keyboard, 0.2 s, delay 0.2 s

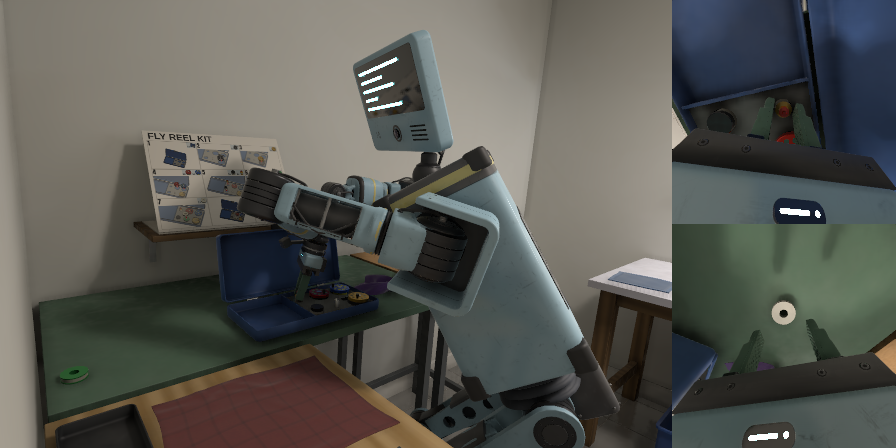R -2 346 1368, 1 100 0, 13 -1 99, 60. L -84 389 1046, -25 97 -6, -21 0 98, 27. Base. Camera 432, 1 18 98, 100 -5 0

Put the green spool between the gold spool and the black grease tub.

L> a11 r20 s18
